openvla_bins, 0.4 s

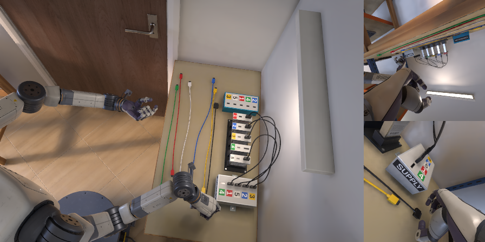R 87 364 1121, -11 66 74, 98 21 -5, 25, tips 16 19 106, 17 75 108, 6 43 74, -10 41 66, -22 39 60. L -123 -73 1160, 69 -30 -65, -58 -78 -25, 10, tips 15 -29 124, 16 -65 125, 6 -44 74, -10 -40 66, -21 -39 59. Base. Camera 2000, 4 -40 -91

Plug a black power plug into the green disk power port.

129 138 147 129 128 126 68 128 128 128 128 128 128 128 128 128 128 128 128 128 128 128 128 128 128 128 128 128 27 128 128 128 128 128 128 128 128 128 128 128 128 128 128 128 128 128 128
